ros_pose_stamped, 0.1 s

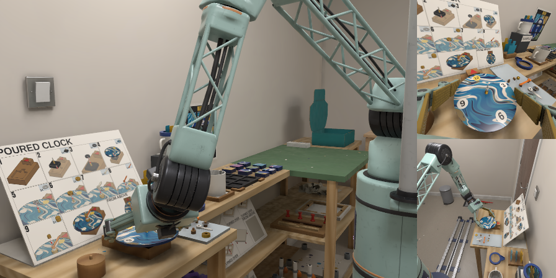R 536 537 850, 69 -47 -55, -56 -83 0, 156. Camera -109 1240 1212, 54 -83 -14, -84 -54 -1
pose: {position: {x: 0.5358, y: 0.5373, z: 0.8502}, orientation: {x: 0.841, y: -0.258, z: 0.455, w: 0.138}}
gripper: {position: 0.1561}

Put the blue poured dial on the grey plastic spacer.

pose: {position: {x: 0.5357, y: 0.5373, z: 0.8504}, orientation: {x: 0.841, y: -0.259, z: 0.455, w: 0.139}}
gripper: {position: 0.1760}
